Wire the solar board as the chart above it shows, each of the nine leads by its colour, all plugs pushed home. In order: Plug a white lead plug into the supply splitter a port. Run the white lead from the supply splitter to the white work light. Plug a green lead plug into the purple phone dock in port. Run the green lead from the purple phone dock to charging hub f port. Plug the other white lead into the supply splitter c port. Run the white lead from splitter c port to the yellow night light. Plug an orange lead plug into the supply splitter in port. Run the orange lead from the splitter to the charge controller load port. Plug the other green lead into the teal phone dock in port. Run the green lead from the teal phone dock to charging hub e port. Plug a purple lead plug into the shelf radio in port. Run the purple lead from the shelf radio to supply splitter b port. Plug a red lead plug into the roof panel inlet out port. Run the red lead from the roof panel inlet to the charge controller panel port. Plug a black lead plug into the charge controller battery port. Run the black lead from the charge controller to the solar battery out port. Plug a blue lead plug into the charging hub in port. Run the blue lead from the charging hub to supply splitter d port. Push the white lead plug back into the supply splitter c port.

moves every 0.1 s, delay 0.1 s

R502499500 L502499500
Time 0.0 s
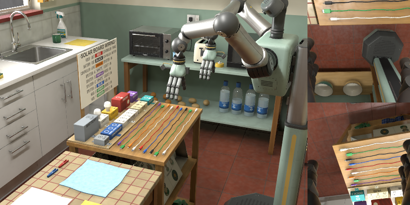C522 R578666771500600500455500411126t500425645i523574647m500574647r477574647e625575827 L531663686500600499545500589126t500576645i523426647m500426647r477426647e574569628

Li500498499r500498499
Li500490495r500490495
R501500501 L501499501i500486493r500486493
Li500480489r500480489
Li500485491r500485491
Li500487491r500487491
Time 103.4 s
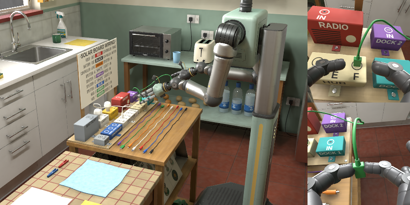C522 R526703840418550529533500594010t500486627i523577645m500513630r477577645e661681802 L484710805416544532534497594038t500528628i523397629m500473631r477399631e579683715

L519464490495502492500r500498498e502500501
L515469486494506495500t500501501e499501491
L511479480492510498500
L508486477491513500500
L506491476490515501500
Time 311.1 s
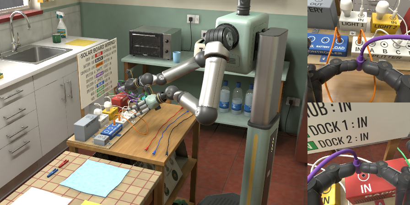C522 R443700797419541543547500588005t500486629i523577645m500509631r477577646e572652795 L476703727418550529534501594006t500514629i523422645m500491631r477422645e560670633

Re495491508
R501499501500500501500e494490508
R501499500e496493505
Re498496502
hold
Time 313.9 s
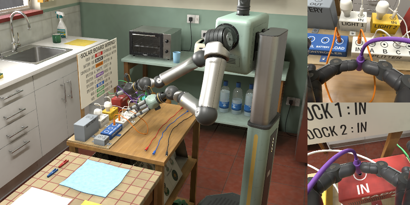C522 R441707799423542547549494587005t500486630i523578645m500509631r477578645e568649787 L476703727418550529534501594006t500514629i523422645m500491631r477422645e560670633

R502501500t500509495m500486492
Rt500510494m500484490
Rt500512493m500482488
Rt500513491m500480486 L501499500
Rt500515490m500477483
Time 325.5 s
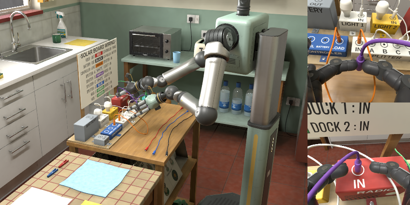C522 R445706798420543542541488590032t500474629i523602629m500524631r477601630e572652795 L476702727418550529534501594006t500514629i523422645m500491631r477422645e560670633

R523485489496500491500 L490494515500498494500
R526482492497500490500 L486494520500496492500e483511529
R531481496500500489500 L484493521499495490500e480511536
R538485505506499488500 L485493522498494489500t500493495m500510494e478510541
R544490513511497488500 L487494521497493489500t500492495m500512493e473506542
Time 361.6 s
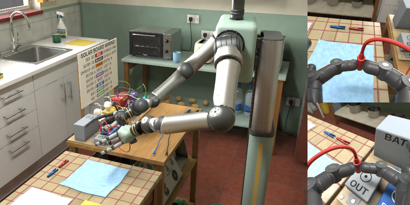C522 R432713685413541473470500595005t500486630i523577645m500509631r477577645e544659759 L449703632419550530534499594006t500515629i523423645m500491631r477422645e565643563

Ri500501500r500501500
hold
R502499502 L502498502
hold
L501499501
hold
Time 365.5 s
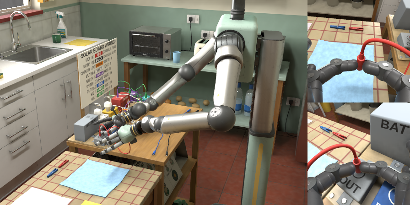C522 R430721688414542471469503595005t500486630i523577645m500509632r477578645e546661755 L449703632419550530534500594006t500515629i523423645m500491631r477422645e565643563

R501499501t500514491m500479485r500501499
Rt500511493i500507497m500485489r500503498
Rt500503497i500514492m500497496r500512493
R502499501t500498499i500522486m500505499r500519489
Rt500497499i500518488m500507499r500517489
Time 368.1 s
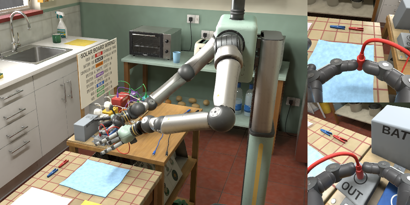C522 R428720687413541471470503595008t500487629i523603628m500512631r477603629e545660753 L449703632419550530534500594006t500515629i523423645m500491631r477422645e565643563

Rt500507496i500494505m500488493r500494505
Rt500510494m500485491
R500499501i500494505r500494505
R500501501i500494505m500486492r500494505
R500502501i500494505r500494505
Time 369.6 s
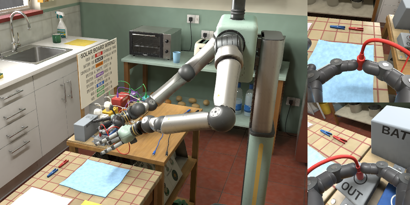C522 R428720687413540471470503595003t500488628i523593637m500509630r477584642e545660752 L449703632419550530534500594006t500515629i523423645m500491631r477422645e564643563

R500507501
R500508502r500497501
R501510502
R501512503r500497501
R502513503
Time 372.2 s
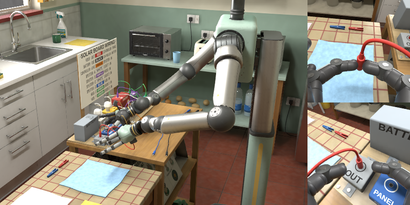C522 R436714690416547472470503595037t500472629i523601630m500527631r477599633e548661764 L449703632419550530534500594006t500515629i523423645m500491631r477422645e565643563

R520465507503499491500t500498500e500493523
R520465510503500491500e505500515
R523474522505501493500r500503498e515507516
R525489536507500495500r500505495e519506523
R525500542509499497500r500504496e519500530
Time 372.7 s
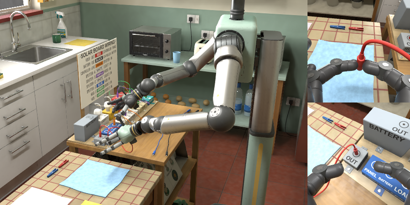C522 R447699696423560476471501596042t500469629i523601630m500529631r477598634e552661777 L449703632419550530534499594006t500515629i523423645m500491631r477422645e565643563

R525507544510498499500r500503497e518496533
R525512543511496499500r500502498e519494533
R525513543512495500500e519492533
R526512540513495500500e518489532
R527512539513495500500e518488530
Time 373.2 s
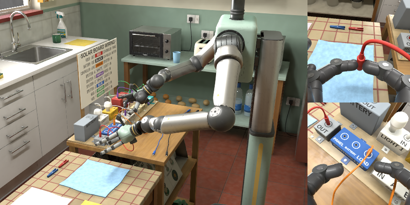C522 R461704721426566485465481592042t500469629i523601630m500529631r477602629e563659795 L449703632419550530534500594006t500515629i523423645m500491631r477422645e565643563

R528512540513495499500e519486529
R528512539513495499500e519485527 L501499503500499501500
R530512539514495499500e519484525 L497498512500497502500e497513510
R531511538515495499500e519484524 L493497523499494502500e494525519
R532510537515496498500e518483522 L491496533500491501500e493534529
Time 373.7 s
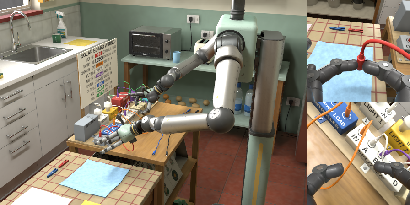C522 R475710741428569495457461581042t500469629i523601630m500529631r477602629e574651811 L448703634418549529533500595006t500515629i523423645m500491631r477422645e564646565

R533509537516496497500 L492496538502490499500
R533506535516496497500 L493495538503490497500
R535505534516497496500 L494495538503489496500
R536503533516498495500 L494496538503489494500
R536502531516498494500e510484512 L494497539502490493500e478522544
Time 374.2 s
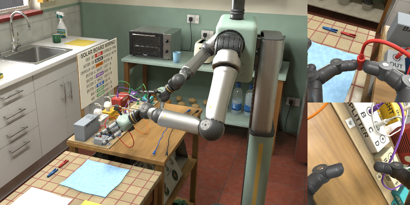C522 R493714761432572511448442563042t500469629i523601630m500529631r477602629e585642822 L443701652415551515514496599006t500515629i523423645m500491631r477422645e559664584

R535500528516499492500e506485510 L494497540502490492500e473516544
R533498525516501491500e505489507 L495497540502491492500e470510544
R528496520513502492500e507496503 L496498540501492492500e467504542
R522496514510502493500 L496499540500492493500
R520496511509502493500 L496500541500492494500t500492496m500511493
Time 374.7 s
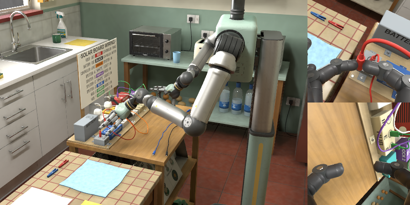C522 R512714777443575533438435544042t500469629i523601630m500529631r477602629e589634827 L440700676423564501494491599006t500515629i523423645m500491631r477422645e545672607

R518496510508503493500t500503500i500501499m500498500 L496501539499492495500t500493497m500510494
R517495509508504492500t500506500m500494500 L496503537498493497500
R518493508508504491500m500491500 L496505535497493500500t500492496m500511493
R518492508508505490500i500502498m500495500 L498508528497493503500t500493496m500510494
R517491508509507489500t500503500m500495500 L498509522496493505500m500511493e482486532
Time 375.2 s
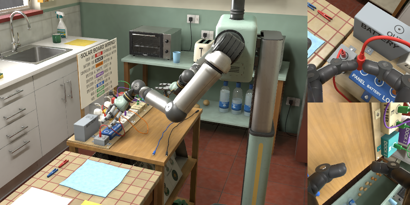C522 R521711783456577545431438538033t500473629i523600631m500524631r477602629e600642825 L437703695427568489481494598005t500514630i523423645m500491631r477422645e526666629

R516491506508508489500m500496500 L498511516496494507500m500510494
R514490505507508489500t500503500 L497512511496494509500
R512491503506508489500t500504499 L499514505495495510500
R510492502505507490500t500504499e497518485 L500513500495495510500
R506494500503505493500t500502498i500502498m500495498r500499501e507523480 L500511498497496508500
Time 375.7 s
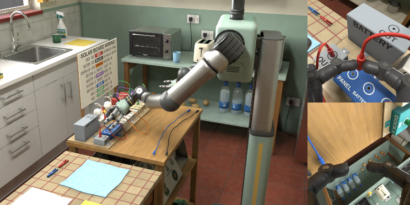C522 R530707787482577561424449541023t500477629i523600632m500518631r477602629e601651819 L435710703420554474469499595005t500514630i523423645m500491631r477422645e520660646

R506496500503504495500t500500499m500500499r500500501e515526477 L500507498498498506500
R505497501502503497500t500500499m500499499e511517484 L501504498
Rt500501501i500504496m500502501e503506494
Ri500504496
R500500499
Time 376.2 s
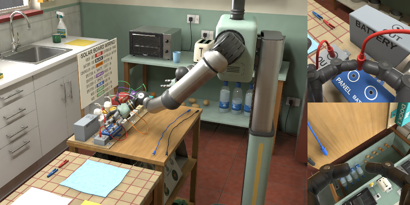C522 R532705788490577563423454544020t500479629i523599632m500517630r477602629e606660811 L435713703417547470466499594005t500514630i523423645m500491631r477422645e522660652

Rt500501500i500503498
hold
R501499498i500504497 L501498498
R500499497i500502498 L501498497
hold
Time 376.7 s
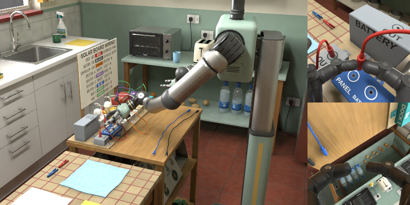C522 R532705788490577564423453544020t500480629i523603629m500517631r477602629e605660811 L435713703417547470466500594005t500514630i523423645m500491631r477422645e522660652

hold
Ri500502498
hold
L504503498
L508509495501501501500
L508512494
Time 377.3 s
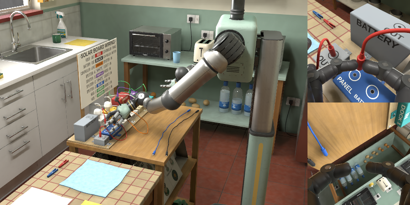C522 R532705787490577564423453544020t500480629i523601631m500517631r477602629e605660810 L436714702417547471466499594005t500514630i523423645m500491631r477422645e522661652

L503511495
R501499499 L500508498
hold
L501500499500501500500
hold
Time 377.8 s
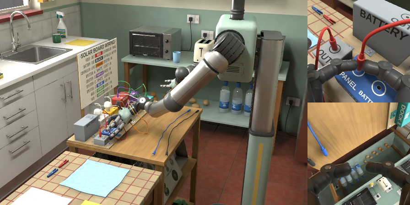C522 R532705787490577564423453544020t500480629i523601631m500517631r477602629e605660810 L437719701416547472467499594005t500514630i523423645m500491631r477422645e525663651

hold
L500502498501500500500
L499504497
L499503498
L499502499
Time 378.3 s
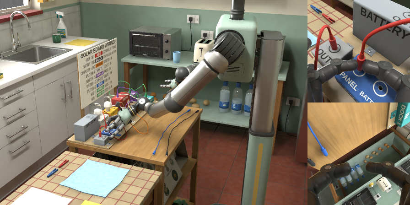C522 R532705787490577564423453544020t500480629i523601631m500517631r477602629e605660810 L436720701416547472468498595005t500514630i523423645m500491631r477422645e525663650

L500502499
L501502498
Lt500492495m500512493
hold
Lt500491495m500514492
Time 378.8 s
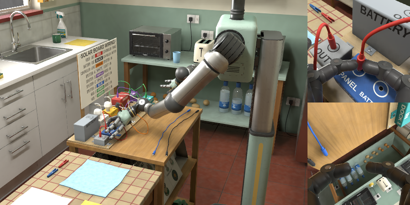C522 R532705787490577564423453544020t500480629i523601631m500517631r477602629e605660810 L436721701416547472468498595005t500514630i523423645m500491631r477422645e526664651

Lt500490494m500515490
L501500499t500487492i500499500m500519487
L502501499499501500500t500484490m500523483
L504502500498502499500t500484489m500524482
L504502499
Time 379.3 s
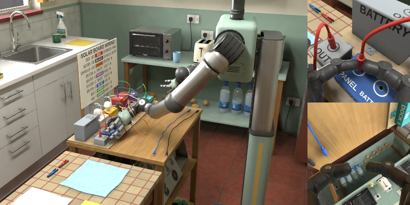C522 R532705787490577564423453544020t500480629i523601631m500517631r477602629e605660810 L436722701416547473469499595005t500514630i523422645m500491631r477422645e526664651

L503503498t500483489i500501500
L502505498
L502506499
hold
L501504498
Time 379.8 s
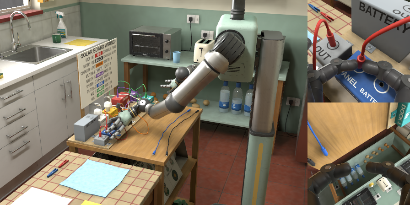C522 R532705787490577564423453544020t500480629i523601631m500517631r477602629e605660810 L437722701416547473469499595005t500514630i523423645m500491631r477422645e526664651

hold
hold
hold
L501501498t500485490m500522484
L501500498m500521485e497498499
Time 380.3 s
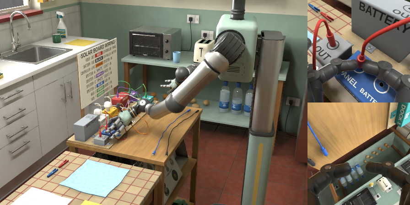C522 R532705787490577564423453544020t500480629i523601631m500517631r477602629e605660810 L437722701416547473469499595005t500514630i523423645m500491631r477422645e526664651

L500499498t500489493i500493497m500515490r500494497
Lt500497497i500486493m500503496r500486492
Lt500502499i500481489m500495499r500481489
Lt500503499i500487491m500493499r500483489
Li500487490m500493500r500488491
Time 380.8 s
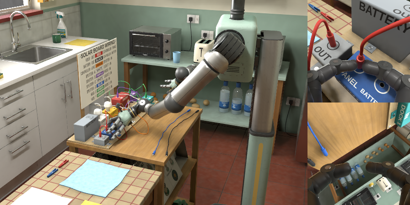C522 R532705787490577564423453544020t500480629i523601631m500517631r477602629e605660810 L437722701416547473469500595007t500514629i523408637m500490630r477406637e525664650

Lm500496501
Lm500499500r500496496
L501498499r500498498
L500494499
L499490499501500501500r500497497
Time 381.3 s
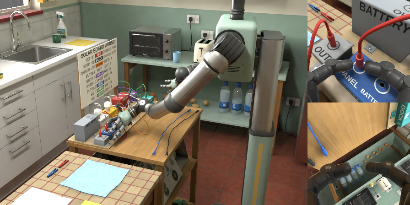C522 R532705787490577564423453544020t500480629i523601631m500517631r477602629e605660810 L437722701416547473469500595015t500517629i523398629m500485630r477400631e525664650

L498491498
L497494498
L497497498
hold
hold
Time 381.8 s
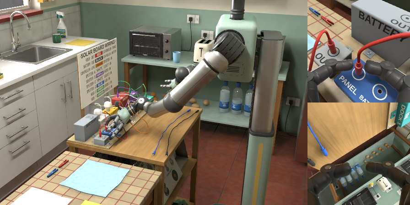C522 R532705787490577564423453544020t500480629i523601631m500517631r477602629e605660810 L435719701416547473469499595015t500517629i523398629m500485630r477400631e524663649

hold
L500499497
L499499496t500498500m500501500r500498498
L499499497t500495500m500505500
L500499498
Lt500495500m500505500
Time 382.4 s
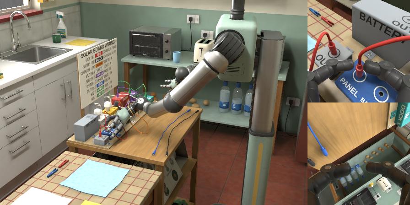C522 R532705787490577564423453544020t500480629i523601631m500517631r477602629e605660810 L434719700416547473469499595010t500515629i523398629m500487630r477400632e524663649

Lt500501500m500505500
Lt500501499m500501499
Lt500497497i500502502m500506496r500498498
Lt500493495i500506505m500510493r500501501
Lt500490495m500513492r500505504
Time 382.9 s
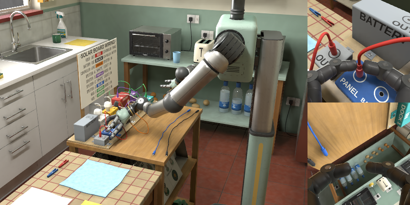C522 R532705787490577564423453544020t500480629i523601631m500517631r477602629e605660810 L434719700416547473469499595005t500514628i523398630m500491630r477401632e524663648

L501500500i500506505m500513492r500506505
L501502502i500506505r500507505
L502504501t500492496i500507505m500513493
L503507500i500507505r500504503
L503507499i500506504r500505503
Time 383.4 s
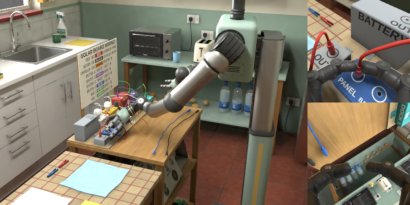C522 R532705787490577564423453544020t500480629i523601631m500517631r477602629e605660810 L434719701415546473469498595002t500511627i523408638m500492629r477409639e524663650

Li500506504
Lr500502501
Lr500503502
hold
hold
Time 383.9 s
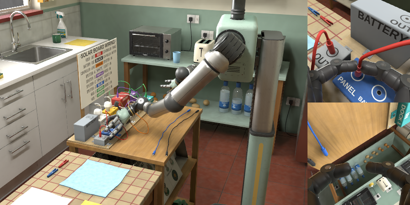C522 R532705787490577564423453544020t500480629i523601631m500517631r477602629e605660810 L435719701416547474469498595002t500511627i523415642m500492629r477414641e525663650

Li500499499r500501500
hold
L501506498
L500506497i500502501r500502501
L500507497i500503502r500504502
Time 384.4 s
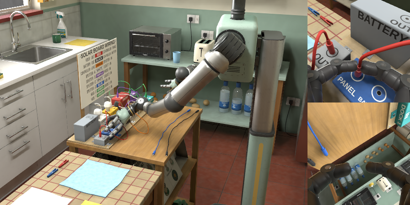C522 R532705787490577564423453544020t500480629i523601631m500517631r477602629e605660810 L434719701416547474469498595002t500511627i523415642m500492629r477416642e525663650

L501506497
L503507498
L503509498r500503501
L504510498i500499499
L504512498
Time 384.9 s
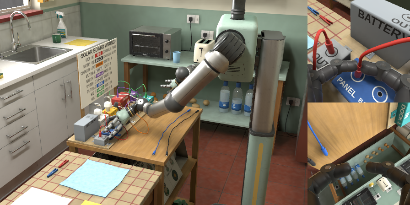C522 R532705787490577564423453544020t500480629i523601631m500517631r477602629e605660810 L434720701415546474469498595002t500511627i523417644m500492629r477421645e525663651

L504513498
L505513498i500502501r500501500
hold
hold
L503506498
L501501498
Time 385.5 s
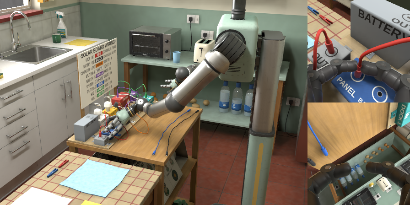C522 R532705787490577564423453544020t500480629i523601631m500517631r477602629e605660810 L434720701415546474469497595002t500511627i523418644m500492629r477422645e525663651

L500500498t500496498i500495497m500508495r500493497
L501500498t500502500i500485491m500499499r500486493
Lt500506502i500484489m500492502r500482489
Lt500507502i500488491m500491502
Lt500507502m500491502r500488491
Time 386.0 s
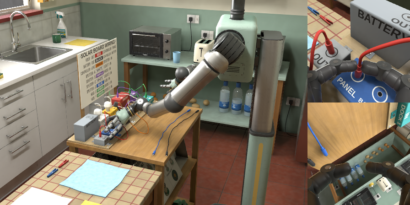C522 R532705787490577564423453544020t500480629i523601631m500517631r477602629e605660810 L434720701416547474469499595006t500513627i523406637m500490629r477411639e525663650

Li500495496m500496501
Lt500502500m500499500
L503497499r500497497
L511491502500500499500t500503500i500496497m500497500e495497495
L520483505501500497500t500507500i500496496m500493500e491494492
